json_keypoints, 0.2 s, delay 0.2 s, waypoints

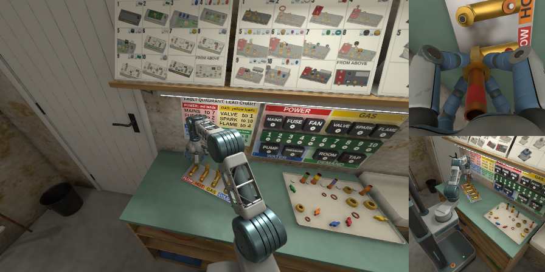R 612 344 88, 0 0 -100, -29 96 0, 35, tips 0 -27 156, 26 0 156, 0 27 156, -28 0 156. Base. Camera 25 180 736, 78 15 -61, 19 -98 0
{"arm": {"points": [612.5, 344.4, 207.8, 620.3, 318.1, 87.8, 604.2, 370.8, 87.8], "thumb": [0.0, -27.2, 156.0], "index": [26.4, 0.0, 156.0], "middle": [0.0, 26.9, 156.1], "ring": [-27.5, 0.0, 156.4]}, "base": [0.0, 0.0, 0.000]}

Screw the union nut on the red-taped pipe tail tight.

{"arm": {"points": [612.4, 344.1, 207.9, 601.0, 327.4, 87.9, 623.5, 361.2, 87.9], "thumb": [0.0, -15.6, 151.4], "index": [7.6, 0.0, 147.1], "middle": [0.0, 7.4, 147.0], "ring": [-7.3, 0.0, 147.2]}, "base": [0.0, 0.0, -0.001]}
